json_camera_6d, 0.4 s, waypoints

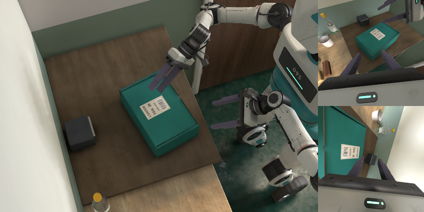R -9 -69 1694, -61 74 29, -50 -8 -86, 54. L 210 33 1658, -72 19 66, 9 -93 36, 80. Base. Camera 1722, 0 -45 -89
{"right": {"position": [-0.009, -0.069, 1.694], "rotation": [0.617, 0.669, -0.415, -0.498, -0.076, -0.864], "gripper": 0.054}, "left": {"position": [0.210, 0.033, 1.658], "rotation": [-0.685, -0.320, -0.654, 0.087, -0.928, 0.363], "gripper": 0.080}, "base": [0.000, 0.000, 0.000]}

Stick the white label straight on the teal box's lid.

{"right": {"position": [-0.001, -0.086, 1.678], "rotation": [0.618, 0.667, -0.417, -0.494, -0.083, -0.866], "gripper": 0.080}, "left": {"position": [0.210, 0.033, 1.658], "rotation": [-0.682, -0.314, -0.661, 0.079, -0.929, 0.360], "gripper": 0.080}, "base": [0.000, 0.000, 0.000]}
